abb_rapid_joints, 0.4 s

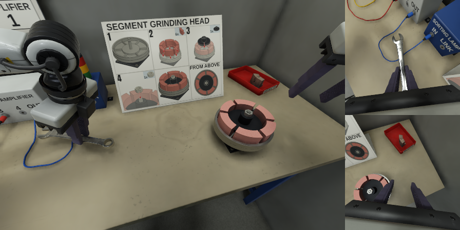R joints -15 112 39 120 -79 88 61, 416 -369 1011, 34 -12 -93, -33 -94 0, 60. L joints 110 44 -101 118 -85 102 148, 403 241 900, 7 31 -95, 97 -24 -1, 19. Torso joints 258. Base. Head -3 46. Camera 151 -5 1228, 70 -4 -72, -6 -100 0
T_ROB_R: MoveAbsJ [-15.0,111.9,39.2,120.0,-78.5,87.7,60.9], vmax, fine, tool0;
T_ROB_R: g_MoveTo 60.2;
T_ROB_L: MoveAbsJ [110.4,43.6,-101.3,117.8,-85.1,101.9,147.5], vmax, fine, tool0;
T_ROB_L: g_MoveTo 18.8;
Set_torso [257.7];
Set_base [0.0,0.0,0.0];
Set_head [-3.4,45.7];

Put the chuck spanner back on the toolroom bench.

T_ROB_R: MoveAbsJ [-15.0,111.8,39.1,120.0,-78.6,87.7,60.8], vmax, fine, tool0;
T_ROB_L: MoveAbsJ [107.5,45.8,-103.9,110.5,-86.4,102.1,156.2], vmax, fine, tool0;
T_ROB_L: g_MoveTo 0.2;
Set_base [0.2,-0.1,0.0];
Set_head [-3.5,45.7];
